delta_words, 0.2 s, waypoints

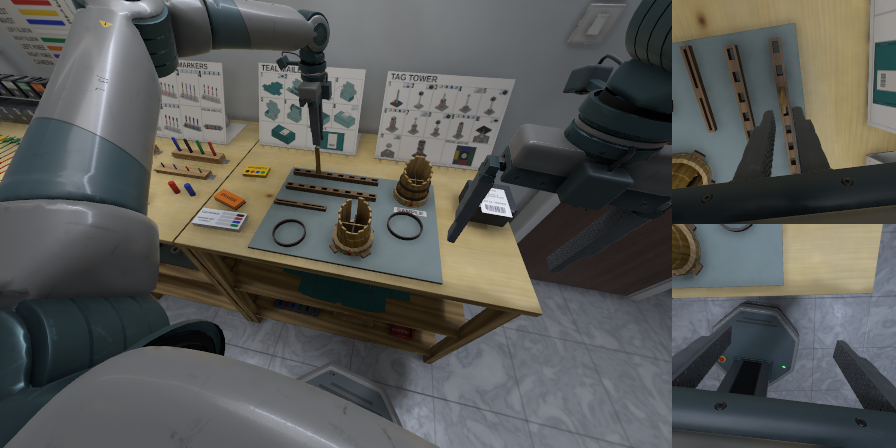R 249 276 192, 0 100 0, 93 0 -38, 128. L -57 363 663, 1 100 0, 21 0 98, 22. Base. Camera 521, 0 76 65, 100 0 0

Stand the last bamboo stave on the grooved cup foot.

R right 0 L down 11 B500500500
